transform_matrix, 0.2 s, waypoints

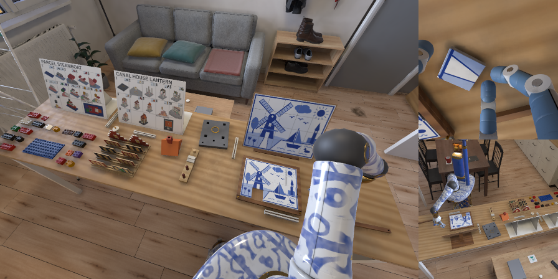R 554 8 39, 1 0 -100, -30 -95 0, 47, tips 0 -72 146, 10 6 147, -10 6 146. Base. Head 45 54. Camera -8 203 789, 42 42 -81, 71 -71 0
matrix: 0.954 -0.298 0.006 0.554 -0.299 -0.954 0.003 0.008 0.005 -0.004 -1.000 0.039; gripper: 0.047; thumb: 0.000 -0.072 0.146; index: 0.010 0.006 0.147; middle: -0.010 0.006 0.146
base: 0.000 0.000 0.000
head: 0.785 0.936

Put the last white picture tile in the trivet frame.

matrix: 0.958 -0.286 0.003 0.554 -0.286 -0.958 -0.001 0.008 0.003 0.000 -1.000 0.039; gripper: 0.044; index: 0.008 0.005 0.147; middle: -0.007 0.004 0.146
base: 0.000 0.000 0.001
head: 0.781 0.936
